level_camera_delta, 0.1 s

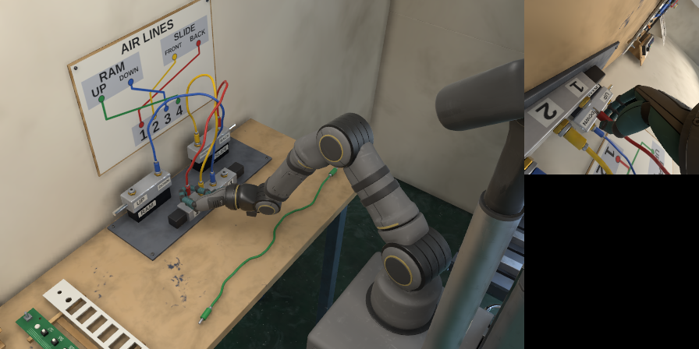R -186 957 974, -66 13 74, -75 2 -67, 8, tips 13 29 104, 18 50 105, 4 50 105. Base. Camera 1900, 0 68 73, 100 0 0

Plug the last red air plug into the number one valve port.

R501507500501500498492t502519492i499489495m500493497 B500500500
